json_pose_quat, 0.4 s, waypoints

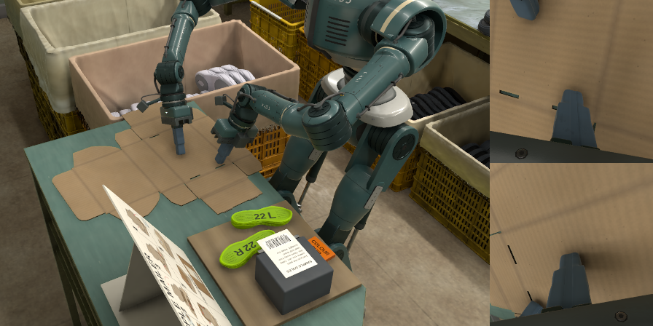R 487 -99 16, 11 46 -88, 1 -88 -47, 0. L 409 -14 17, 35 -18 -92, -94 -5 -35, 0. Base. Camera 972 1055 966, -40 -67 -62, -87 50 2
{"right": {"position": [0.487, -0.099, 0.016], "rotation": [0.240, -0.969, 0.008, -0.055], "gripper": 0.000}, "left": {"position": [0.409, -0.014, 0.017], "rotation": [0.060, -0.697, 0.688, -0.194], "gripper": 0.000}, "base": [0.000, 0.000, 0.000]}

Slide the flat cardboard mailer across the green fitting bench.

{"right": {"position": [0.466, -0.098, 0.006], "rotation": [0.238, -0.970, 0.007, -0.043]}, "left": {"position": [0.390, -0.012, 0.009], "rotation": [0.055, -0.699, 0.688, -0.187]}}
